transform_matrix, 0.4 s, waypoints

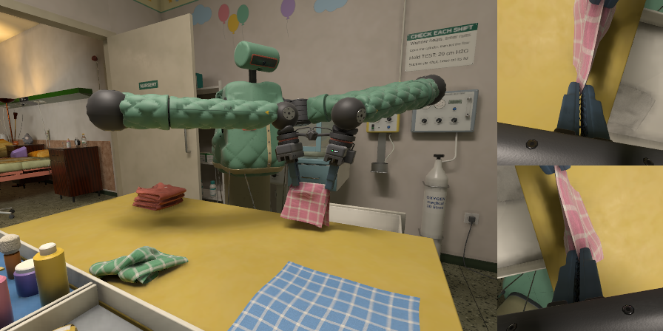R 610 6 966, 16 14 -98, 74 -67 3, 3. L 677 82 965, -11 -17 -98, -75 66 -3, 4. Base. Camera 1330 -297 1143, -97 20 -16, 21 98 -2
right matrix: 0.654 0.740 0.158 0.610 0.728 -0.672 0.135 0.006 0.206 0.026 -0.978 0.966; gripper: 0.003
left matrix: -0.655 -0.748 -0.113 0.677 -0.728 0.664 -0.172 0.082 0.203 -0.030 -0.979 0.965; gripper: 0.004
base: 0.000 0.000 0.000

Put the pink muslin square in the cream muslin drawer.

right matrix: 0.655 0.717 0.237 0.576 0.727 -0.684 0.060 0.036 0.205 0.133 -0.970 0.966; gripper: 0.006
left matrix: -0.654 -0.756 -0.031 0.643 -0.727 0.639 -0.249 0.112 0.208 -0.140 -0.968 0.966; gripper: 0.006
